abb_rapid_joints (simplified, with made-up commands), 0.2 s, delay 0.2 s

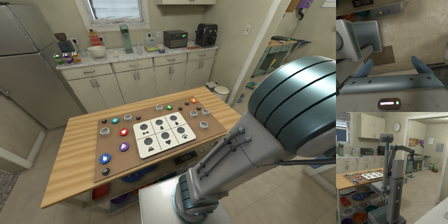R joints 101 5 3 99 0 76 -99, -7 -419 289, 0 0 -100, 0 -100 0, 110. Torso joints 415. Base. Camera -3 121 651, 69 -22 -69, -31 -95 0
MoveAbsJ [101.2,5.1,2.8,98.6,-0.2,76.2,-98.5], v10, fine, tool0;
g_MoveTo 110.0;
Set_torso [414.8];
Set_base [0.0,0.0,0.0];

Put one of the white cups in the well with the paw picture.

MoveAbsJ [100.8,4.8,3.0,98.9,-0.4,76.1,-98.0], v100, fine, tool0;
Set_base [13.4,0.6,4.9];
